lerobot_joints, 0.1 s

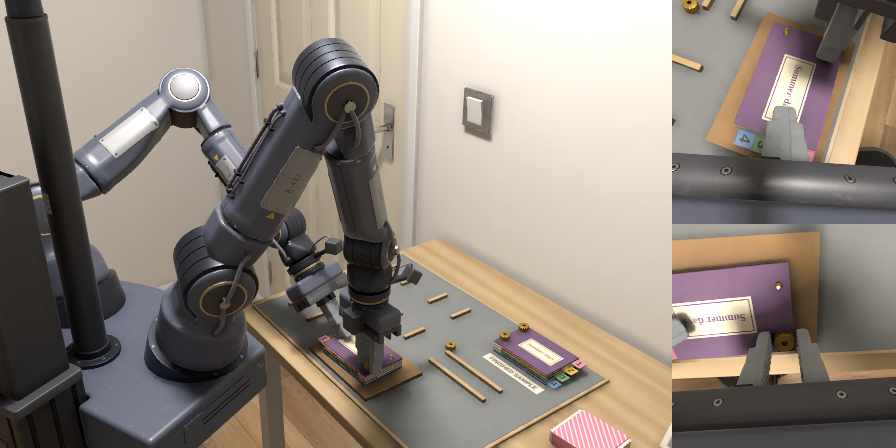R joints 37 17 1 136 -49 23 -150, 256 -354 56, 0 -1 -100, -37 -93 1, 24. L joints -25 72 27 98 129 -8 -13, 312 -269 54, -9 -64 -76, -99 13 0, 0. Torso joints 533. Base. Camera -619 -853 805, 76 49 -44, 53 -85 -2
{"right_j1.pos": 37.1, "right_j2.pos": 16.6, "right_j3.pos": 1.0, "right_j4.pos": 135.7, "right_j5.pos": -48.5, "right_j6.pos": 22.6, "right_j7.pos": -149.8, "right_grip.pos": 22, "left_j1.pos": -25.4, "left_j2.pos": 71.7, "left_j3.pos": 27.5, "left_j4.pos": 97.9, "left_j5.pos": 128.6, "left_j6.pos": -8.3, "left_j7.pos": -12.9, "left_grip.pos": 0, "t1.pos": 533.2, "forward.pos": 0.0, "left.pos": 0.0, "turn_left.pos": 0.0}

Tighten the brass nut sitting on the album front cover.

{"right_j1.pos": 38.7, "right_j2.pos": 16.4, "right_j3.pos": 2.3, "right_j4.pos": 136.0, "right_j5.pos": -49.1, "right_j6.pos": 22.2, "right_j7.pos": -156.1, "right_grip.pos": 0, "left_j1.pos": -25.6, "left_j2.pos": 72.2, "left_j3.pos": 27.1, "left_j4.pos": 97.7, "left_j5.pos": 128.6, "left_j6.pos": -8.5, "left_j7.pos": -12.9, "left_grip.pos": 0, "t1.pos": 532.8, "forward.pos": 0.0, "left.pos": 0.0, "turn_left.pos": 0.0}
